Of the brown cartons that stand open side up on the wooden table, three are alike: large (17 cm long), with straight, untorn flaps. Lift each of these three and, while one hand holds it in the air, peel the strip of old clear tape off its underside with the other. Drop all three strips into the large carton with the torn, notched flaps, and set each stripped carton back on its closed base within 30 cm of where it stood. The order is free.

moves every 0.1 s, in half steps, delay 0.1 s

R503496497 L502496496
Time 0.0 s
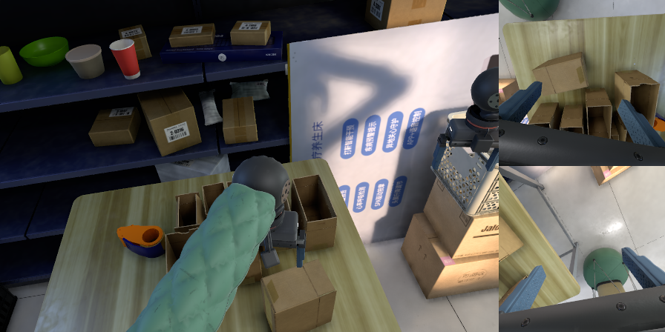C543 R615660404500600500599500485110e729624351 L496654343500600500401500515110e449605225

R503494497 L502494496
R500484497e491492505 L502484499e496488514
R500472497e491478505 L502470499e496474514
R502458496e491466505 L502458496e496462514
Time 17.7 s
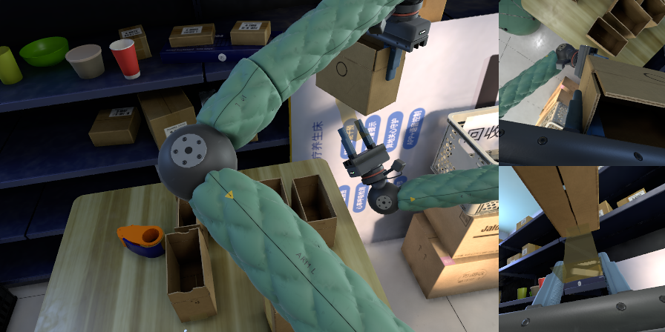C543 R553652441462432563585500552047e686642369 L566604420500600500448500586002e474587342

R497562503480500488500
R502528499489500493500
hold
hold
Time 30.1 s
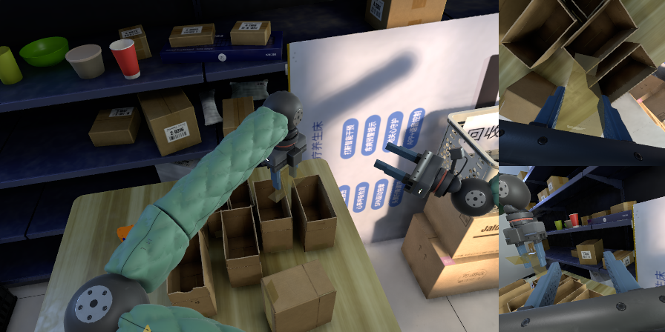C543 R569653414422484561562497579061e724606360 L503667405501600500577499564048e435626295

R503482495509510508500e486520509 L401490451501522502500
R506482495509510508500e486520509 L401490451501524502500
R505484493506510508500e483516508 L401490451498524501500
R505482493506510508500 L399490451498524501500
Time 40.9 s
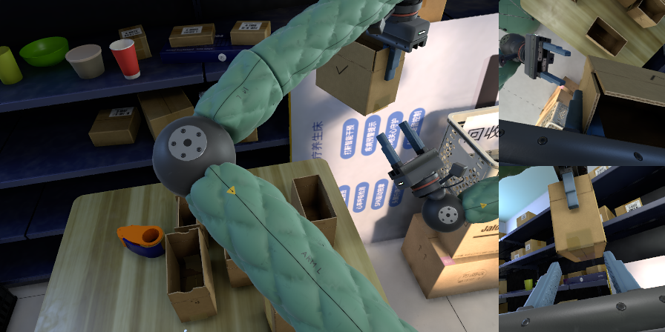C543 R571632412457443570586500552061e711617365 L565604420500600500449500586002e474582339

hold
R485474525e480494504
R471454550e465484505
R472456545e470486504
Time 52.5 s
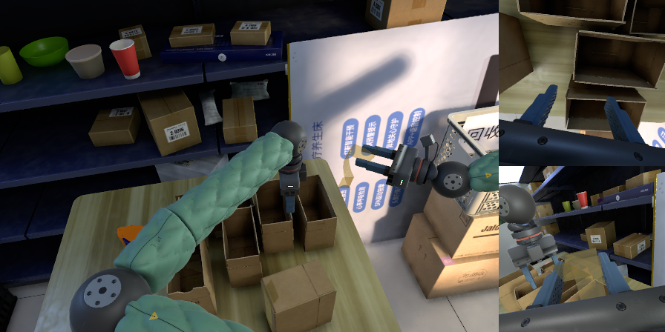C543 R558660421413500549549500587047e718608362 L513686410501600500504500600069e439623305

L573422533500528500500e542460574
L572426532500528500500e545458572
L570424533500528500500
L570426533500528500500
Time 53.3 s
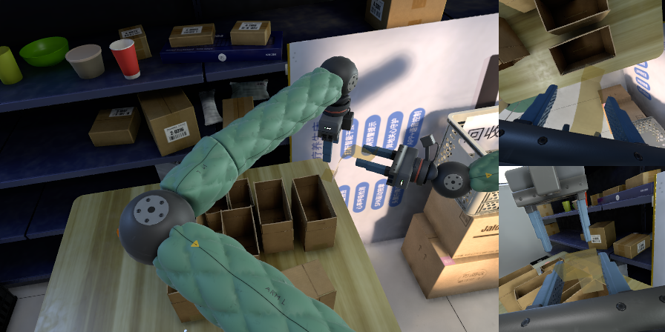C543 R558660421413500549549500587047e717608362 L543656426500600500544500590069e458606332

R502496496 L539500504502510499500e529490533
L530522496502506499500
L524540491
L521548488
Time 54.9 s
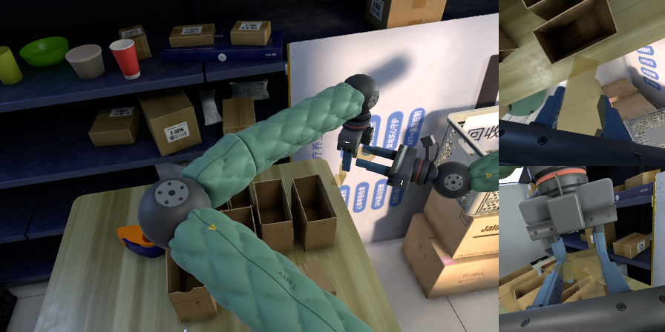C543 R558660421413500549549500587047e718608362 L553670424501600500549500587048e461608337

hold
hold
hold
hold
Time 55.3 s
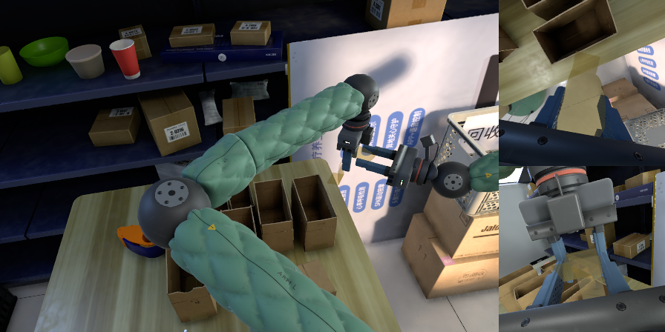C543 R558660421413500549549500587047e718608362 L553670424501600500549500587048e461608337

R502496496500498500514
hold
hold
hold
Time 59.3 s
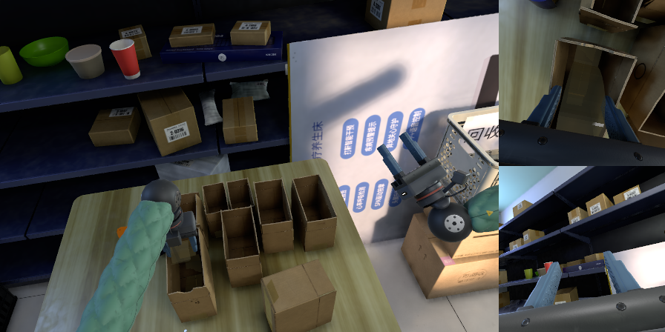C543 R571639409455450574585500552061e714619365 L437703382501600499598500519062e428645256

Re487500503
hold
L502496499
hold
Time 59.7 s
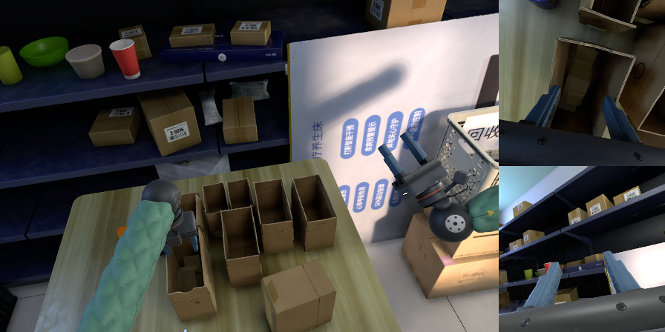C543 R572638409455450574585500552061e714618365 L437703382500600500598500519062e428645256

hold
hold
L503452497
L510414500500496500471
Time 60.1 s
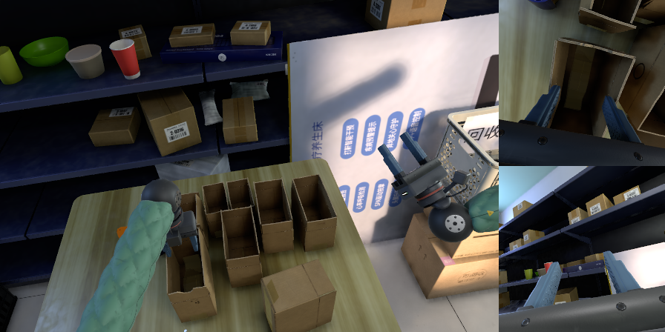C543 R572638409455450574585500552061e714618365 L437700382501600500598500519062e428645256

R503496497 L531418503500488500500
L553450508500478500500e501490533
L571478515500470500500e501488540
L582496519500464500500e502482547
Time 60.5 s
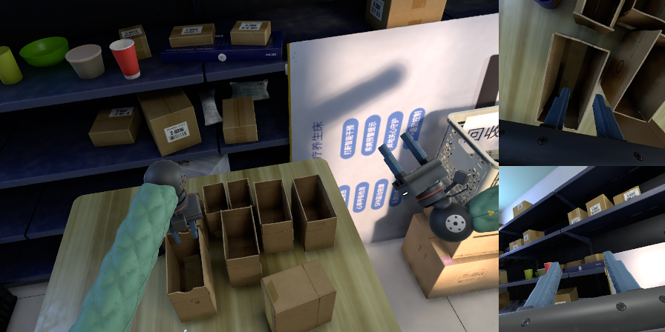C543 R572638409455450574585500552061e714619365 L446689384501600500595500533033e428643259

L588504519500462500500e502476547
L591506517500460500500e504476553
L588502516500462500500e504476553
L588502516500462500500
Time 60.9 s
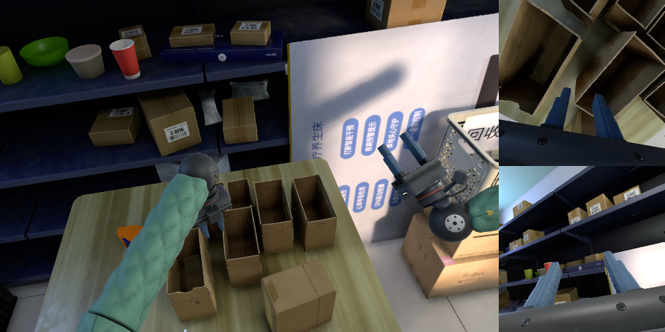C543 R572638409455450574585500552061e714618365 L462690388500600500584500555033e429641265

L589504518500462500500
L590502519500460500500
R500498497 L588502519502462499500
L586502518502462499500
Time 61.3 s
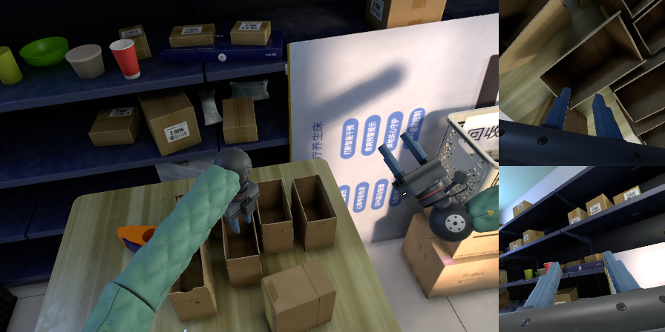C543 R572638409455450574585500552061e714618365 L481691393500600500565500576033e430636275

L588502516500462500500
L589504518499460498500e521470573
R503496497 L589504518502460499500e525466575
L589502518502460499500
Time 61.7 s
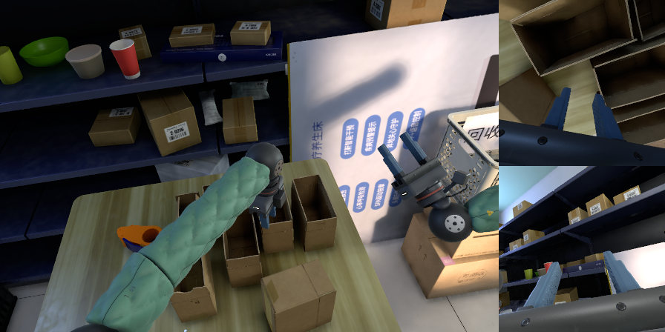C543 R572638409455450574585500552061e714619365 L499693397500600500541500591033e433631287

L586502518500462500500
L589502518500462500500
L589504518500462500500
L588504516500462500500
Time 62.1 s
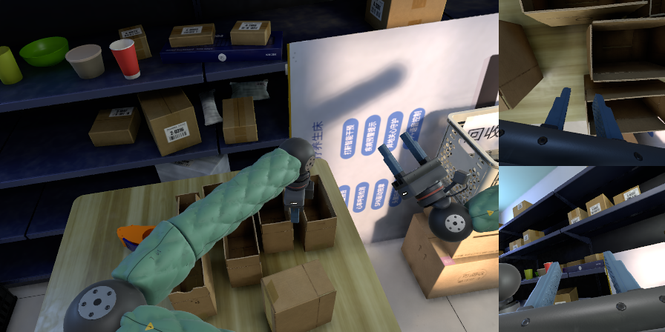C543 R572638409455450574585500552061e714618365 L519695402500600500511500599033e439624305

L589504518502460499500e544470583
L583502517502464499500
L552498510500478500500
hold
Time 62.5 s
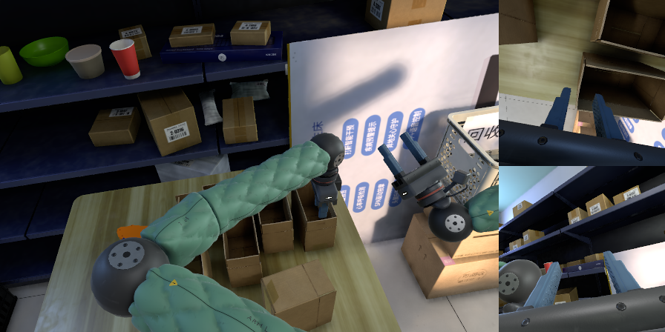C543 R572638409455450574585500552061e714618365 L535696406500600500487500599033e446619318

hold
R499496496
hold
L503496497
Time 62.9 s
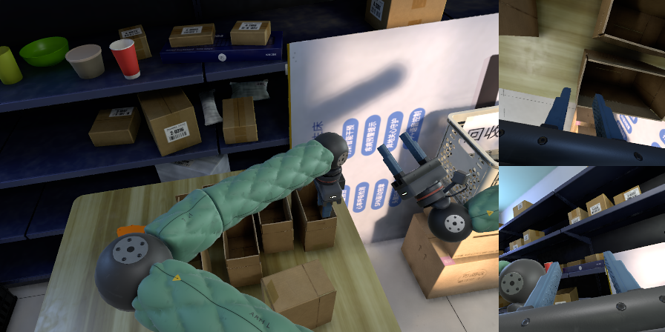C543 R571638409455450574585500552061e714618365 L535696406500600500487500599033e446619318

R504498499
hold
R503498497
hold
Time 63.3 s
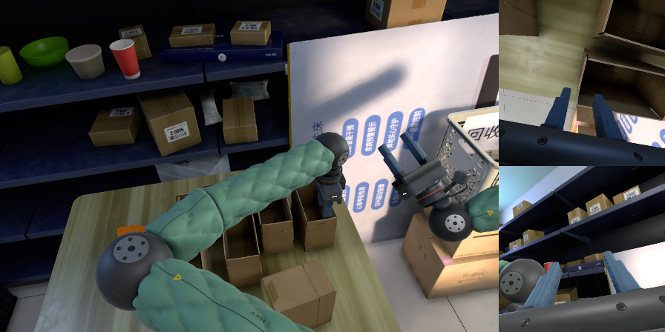C543 R572639409455450574585500552061e714619365 L535696406500600500487500599033e446619318

hold
hold
L502538499
L502580499
R500498497 L502594499
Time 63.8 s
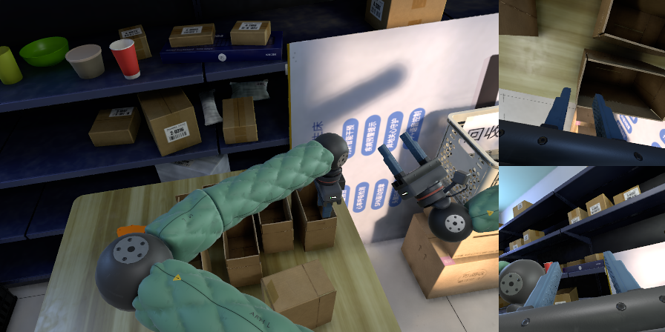C543 R572639409455450574585500552061e714619365 L535701406500600500487500599033e447621319

L502586499e514518527
L502582496e513516526
L502574496e513516526
L502544496
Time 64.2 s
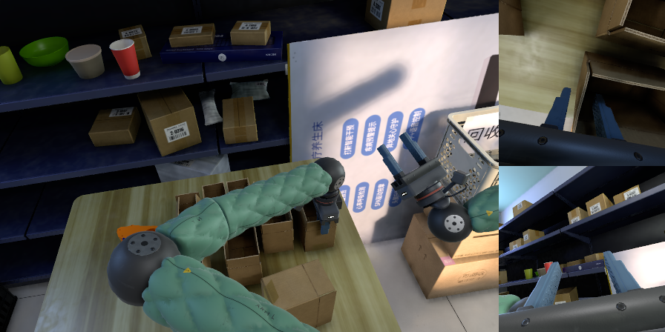C543 R572639409455450574585500552061e714618365 L535720406500600500487500599033e448625323

hold
L502498499
L502496499502500499467
hold
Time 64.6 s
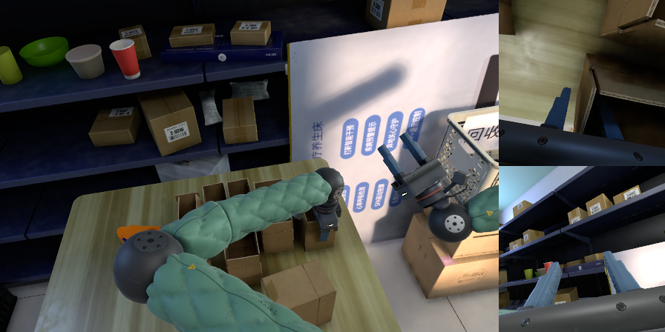C543 R572639409455450574585500552061e714618365 L535725406500600500487500599033e449625323

L500496497
hold
hold
hold
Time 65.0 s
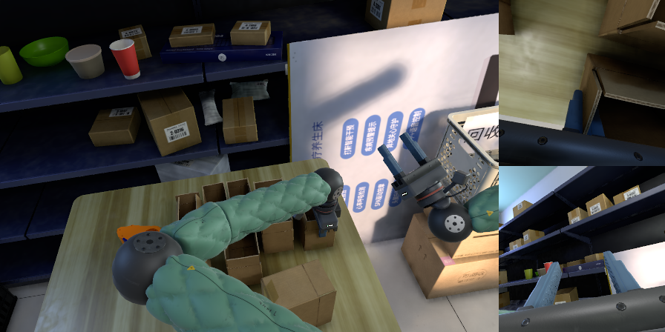C543 R572639409455450574585500552061e714618365 L535725406501600500487500599002e449626323

L502488499
R502494499501500502500 L502450499
R502492499 L503408497
R500490497503500500500 L502384496e496476488
R500490497503500500500 L500382497e498472491
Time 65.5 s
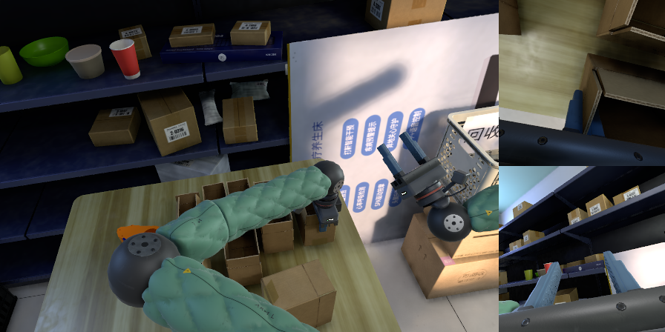C543 R571638410455450574585500552061e714619365 L535716406501600501487500599002e447624321

R502492499 L502384499e501470494
R500490500501500502500 L503386497498498501500
R500492500 L502384499
R500492500501500502500 L502384499500496500500
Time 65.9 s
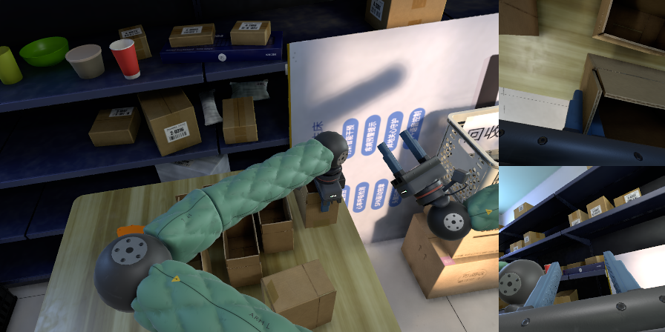C543 R571637410455449573585500552061e713619365 L535692405500600500486500599002e446618317

R502492499503500500500 L502384499500492500500e504472502
R502492499504500502500 L503386497500490500500e509464505
R502492499e487502503 L503386497500488500500
R502492499 L503386497500486500500
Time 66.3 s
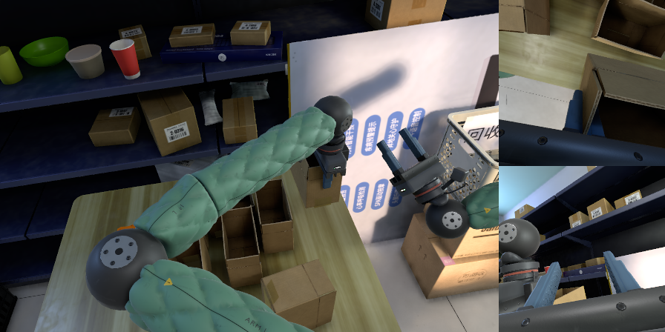C543 R571636410456447572585500552061e713619365 L535668406501600500481500598002e446612316

R500488500501500502500 L503384500500484500500
L503384500501484502500
R502492499501500502500 L504386499501482502500e518462516
R502492499503500500500 L504384499500482500500e520458515
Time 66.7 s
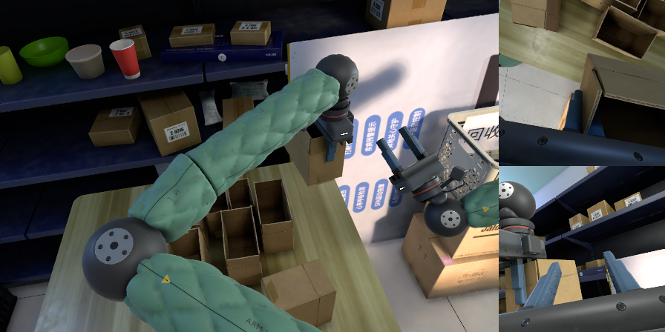C543 R571635411456446572585500552061e712618365 L535645406501600500470500596002e447606316

R500490497 L503384497500482500500e521460516
R500492497501500502500 L504388499500482500500e522460518
R499490498501500502500 L513394503500482500500e530454524
R500492500501500502500 L525408508500484500500e535454531
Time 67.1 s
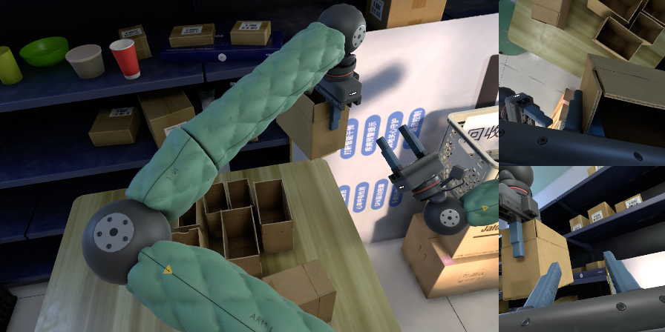C543 R570634411456445571585500552061e712617365 L535621406501600500458500591002e451597318

R502492499503500500500 L544426516501488502500e544454542
R502492499 L560444523501492502500e550456549
R502492499501500502500 L576468531501494502500e559460557
R502492499503500503500 L590482538e567464564
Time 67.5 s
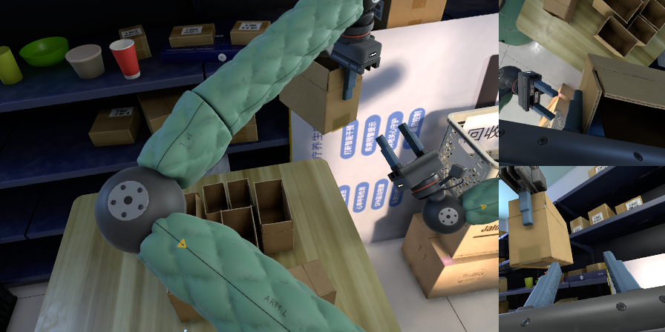C543 R570633411457444571585499552061e712617365 L543606410500600500450500586002e458587324

R502492499 L598492542e574466569
R500492500 L595494541e571474566
L563496524e551486547
L522498505e520500522
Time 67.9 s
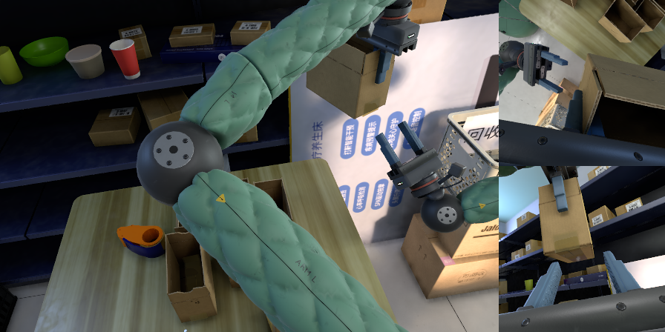C543 R570632412457443570585500552061e711617365 L564604420500600500449500586002e474578337

hold
R498494494
L502496496500500500500
L506496498
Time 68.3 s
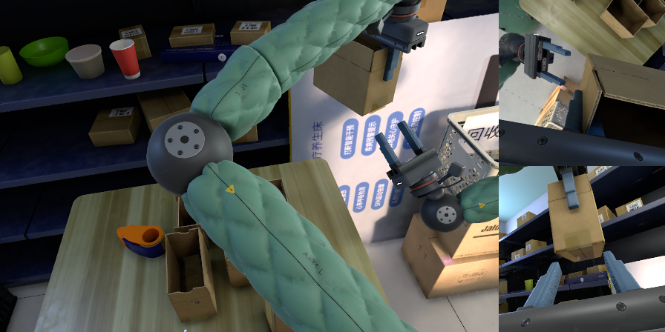C543 R570632412457443570585500552061e711617365 L565604420500600501449500586002e473578337

R496486514
R476464537e473492504
R468456544e465488505
R476466530e473494504
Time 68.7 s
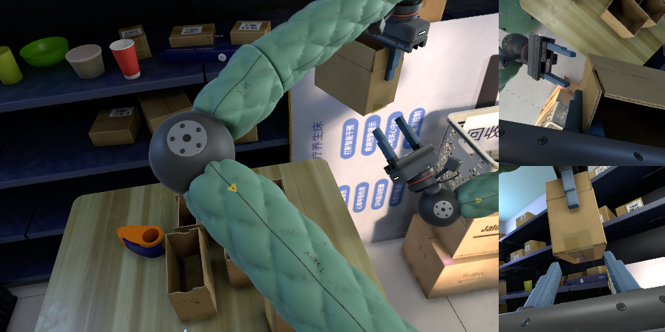C543 R567628417457443570585500552061e707615366 L565604420500600500449500586002e474578337

R489480514
hold
hold
R503498497500500500460
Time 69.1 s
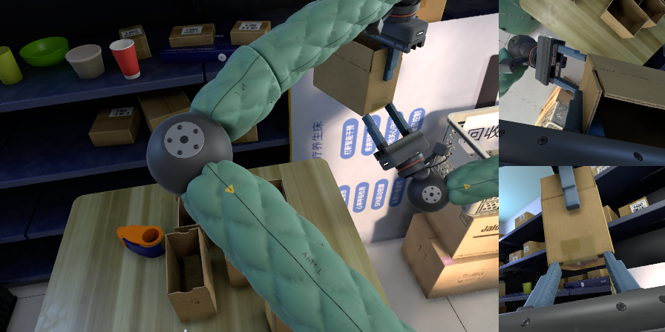C543 R564624420457443570585500552061e706614366 L565604420500600500448500586002e474578337

R502498499500500500460
R500496497500500500460
hold
R503496497501500502490
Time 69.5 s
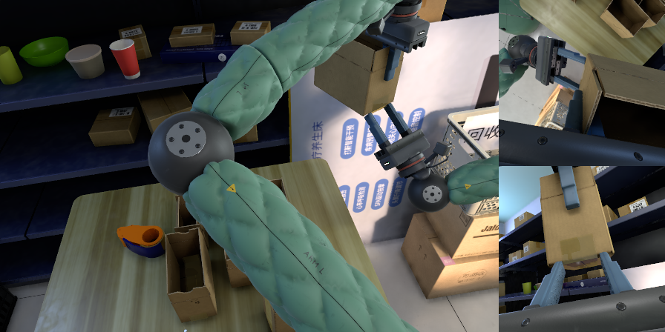C543 R564625420457443570585500552047e706614366 L565604420500600500449500586002e474578337

R503496497501500502490
R503498497504500502490
R503510497512500508500
R503526497521500514500e468552511
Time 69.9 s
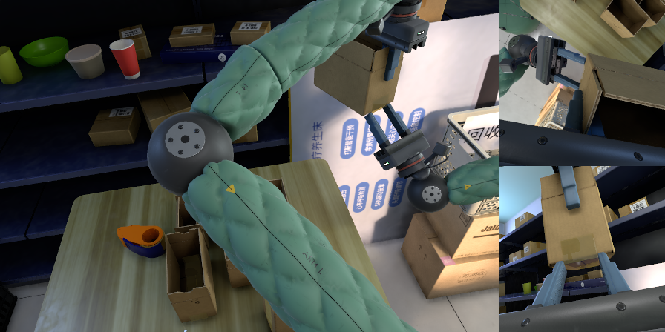C543 R564625420457442569585500552047e706615366 L565604420501600501449500586002e474578337

R500536503525500515500e456564512
R495534507528500519500e448566512
R493534513527502517500e439568511
R490532516524502517511e437562508
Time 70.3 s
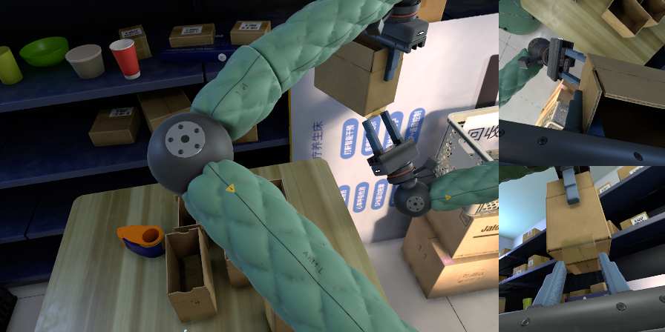C543 R563631422464426558585499552047e699624368 L565604420501600500449501586002e474578337

R494520512513500510500e458546506
R498508501505500503500e478530502
Re490512500
R502496499
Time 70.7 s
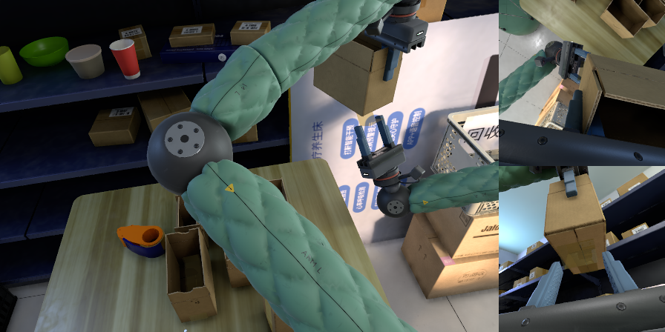C543 R561635425470418548586499552058e692631369 L565604420500600500449500586002e474578337

R489482519493500498500
R479470535488500494500e480488501
R483474527485500491500
R492484509484500490500
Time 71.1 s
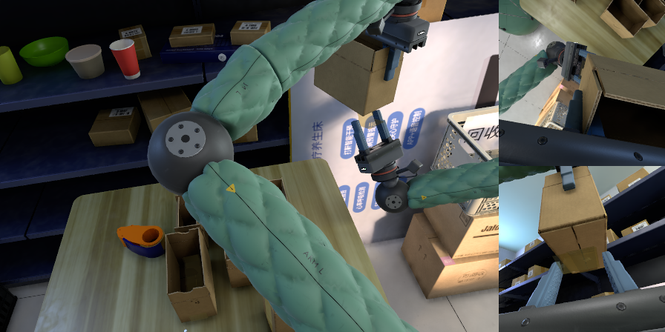C543 R559632430468421553586500552058e691628369 L565604420500600500449500586002e474578337

R502492499488500492500
R505494496495500497500
hold
R500498497500500500460
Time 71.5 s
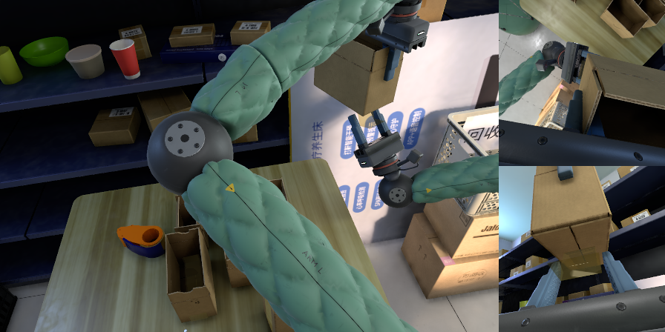C543 R558631430464427558585500552058e693626369 L565604420500600500449500586002e474578337

R500496497500500500460
R500496497500500500460
R503496497500500500460
R502502499500500500490
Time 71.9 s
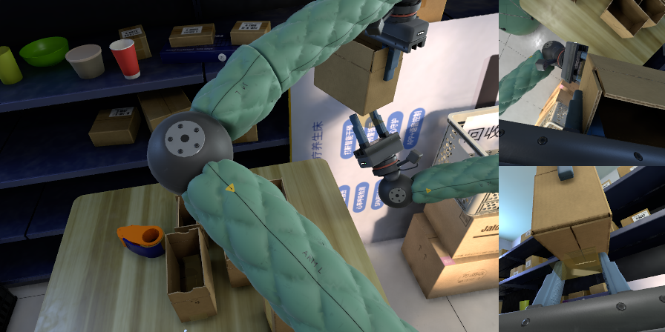C543 R558631430464427558585500552047e693626369 L565604420500600500449500586002e474578337

R494526512497500500490e474528503
R485552525496500498490e464544503
R481566534495500497500e458550503
R480572532492500496500e457550501
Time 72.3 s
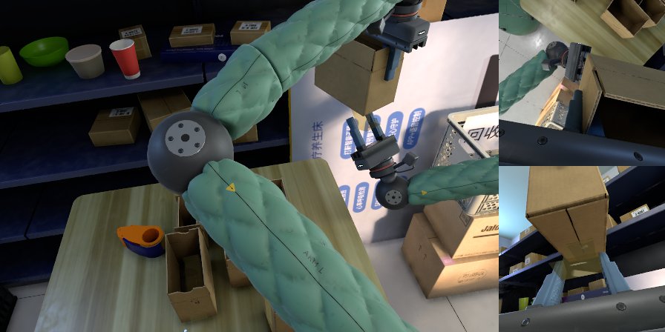C543 R556637433464428559586499552047e690629369 L565604420501600500449501586002e474578337

R481572531492500496500e459552500
R483568527491500495500e463552499
R489574519484500490500e480542498
R496570508479500486500e496530498
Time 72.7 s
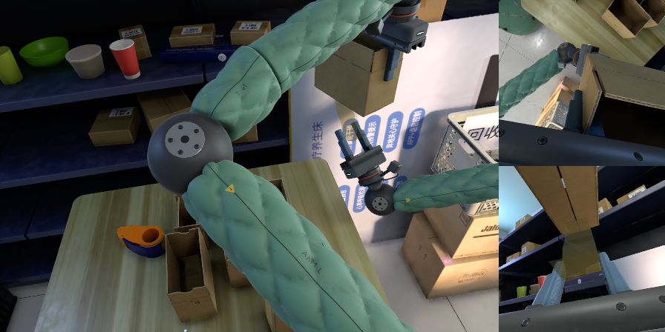C543 R552653440462433563585500552047e683638369 L565604420501600500448501586002e474578337

R500546500484500490500e499522498
Re492514499
R502498499499500498500
hold
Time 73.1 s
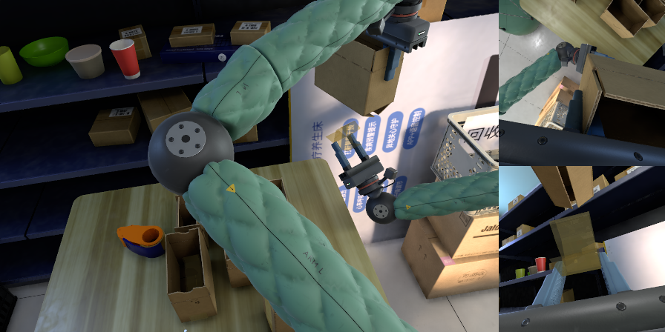C543 R551663442457442570585500552047e684641369 L565604420500600500449500586002e474578337

hold
hold
hold
hold
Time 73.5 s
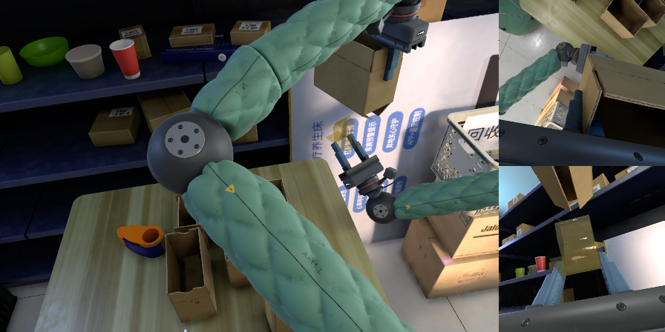C543 R551663442457443570585499552047e684641369 L565604420500600500449500586002e474578337

hold
L461496475
L424496454e445530457
L398494441e431540443
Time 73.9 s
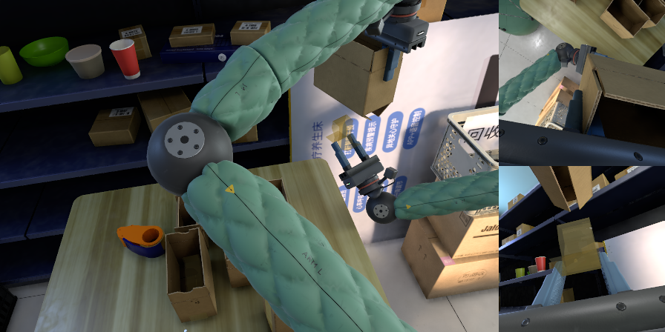C543 R551663442457443570585500552047e684641369 L563604419500600500449500586002e472579336

R498494494 L401494441e439540447
R503496497 L405496443e442544447
R506496498 L414506448498502501500e447548450
R508496494495496497500 L451542468498512501500e462546469
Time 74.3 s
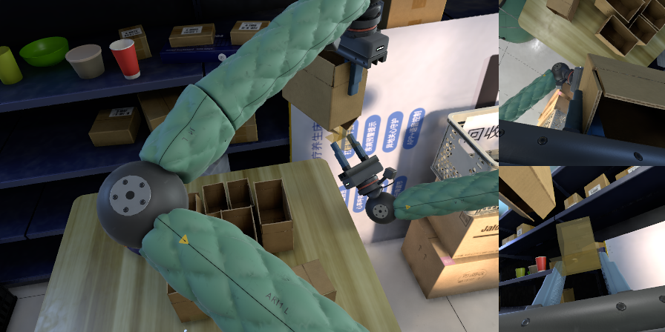C543 R551663442457443570585499552047e685641369 L539604406501600501449500586002e454590319

R507494487491490492500 L486582489498522501500e477546490
R509494482490486490500 L504606499500528503500e486546501
R506494479491486489500 L504610499500528500500e484550500
R504494479490488488500 L502608496502526499500e486546499
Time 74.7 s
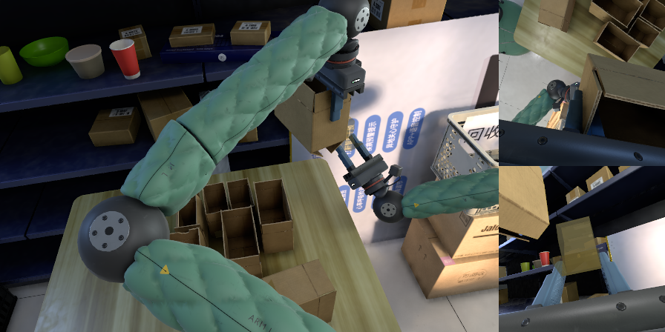C543 R552662440451448570582499557047e689636369 L535619404500600500461500592002e450596316

R505492478490488488500 L502604496502524499500e490538500
R508492478488488489500 L505608496500522500500
R511492481488488489500 L506608498500518500500
R508492481490486490500 L504608499501514502500
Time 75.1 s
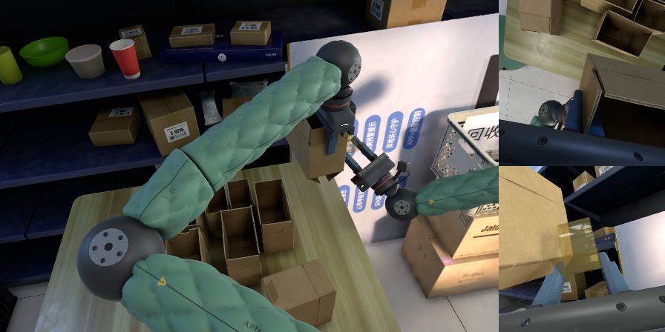C543 R553662435440460569576497565047e697627368 L535645403500600500479500598002e446607315

R508496481491486489500 L502608499501510502500e498530507
R508494481490486488500 L502608499500506500500e498528507
R506492479488488489500e512466496 L502602496502504499500e499530508
R509492480490488490500e512468496 L502608496e502530512
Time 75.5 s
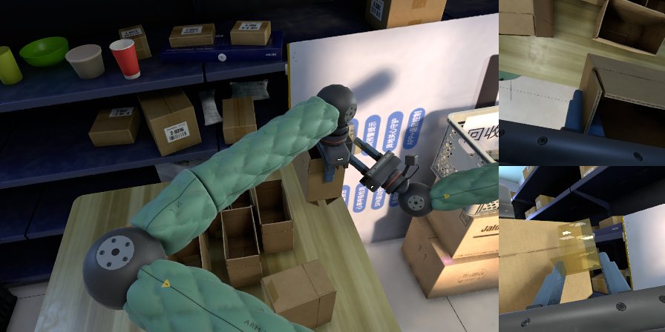C543 R554662432431469565570496571047e702621367 L535666404500600500486500599002e445612315

R507494477491488489500 L500608497e505526516
R509494480490488488500 L502606499e509522521
R509494480488486489500 L503608497
R509494480490488490500 L503602497
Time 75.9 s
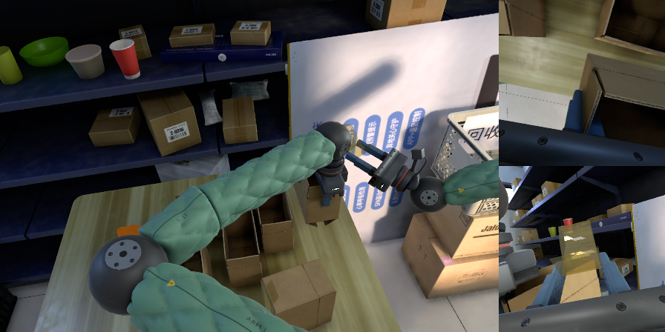C543 R556661428423481561562496578047e708611365 L535693404500600500486500599002e445619317

R508494478490488490500e520502496 L502602499
R508492478490488488500e533518496 L500596497
R509494480490486488500e530514496 L500586497
R510494477488486489500e522502495 L503570497
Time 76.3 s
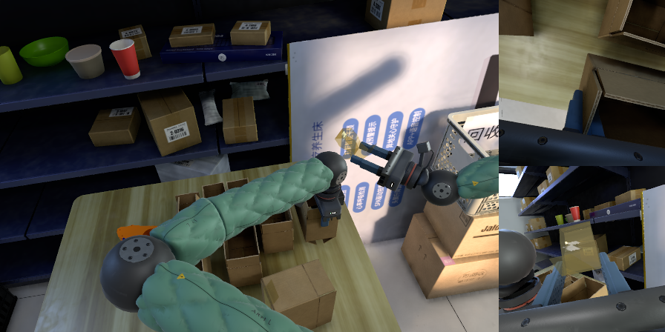C543 R557660425417490556556498583047e713610364 L535712404500600500486500599002e447623319

R508494478490488490500e520508496 L500556497
R506494485495492494500e513518500 L500536497
Re503520503 L500518497500500500520
L502504499
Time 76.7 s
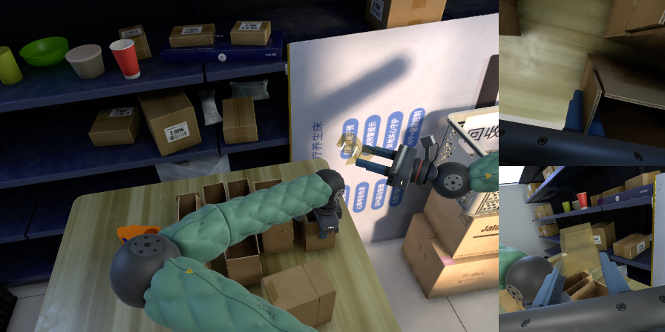C543 R558660421413500549549500587047e718608362 L535724403500600500486500599002e448626322

hold
hold
hold
hold
